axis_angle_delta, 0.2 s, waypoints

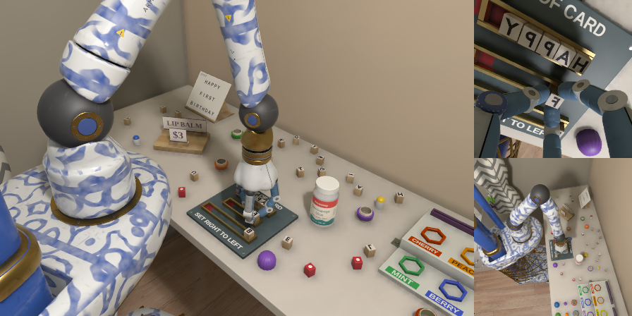R 272 -226 766, -1 0 -100, -40 -92 0, 13, tips 0 -13 145, 14 7 146, -14 7 146. Base. Camera -340 -463 1361, 75 34 -56, 42 -91 0

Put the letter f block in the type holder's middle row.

position: 0.0 -0.1 -0.1; rotation: -0.45 -0.80 0.38 0.1; gripper: 0.0; thumb: 0.0 0.2 -0.1; index: -0.7 -0.2 -0.3; middle: 0.8 -0.2 -0.4
base: 0.0 0.0 0.0
